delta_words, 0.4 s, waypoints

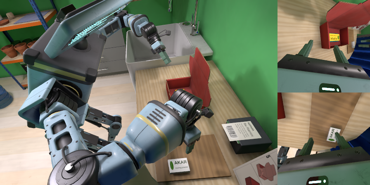R 82 551 286, 0 100 0, 48 0 -88, 72. L 96 522 768, 45 70 -56, -27 -49 -83, 70. Base. Camera 1460, -10 69 71, 99 14 0

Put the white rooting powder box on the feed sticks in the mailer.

R left 12 near 50 cw 25 L right 0 tipaway 0 B500500500
